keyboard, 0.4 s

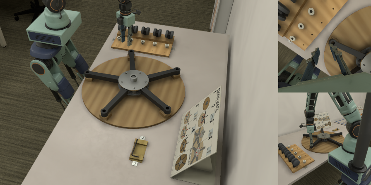R -63 1008 1476, 0 100 -1, 69 -1 -72, 44. Base. Camera 1116, 1 70 71, 100 -1 0

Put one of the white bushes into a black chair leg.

> a33 f5 w95 q5
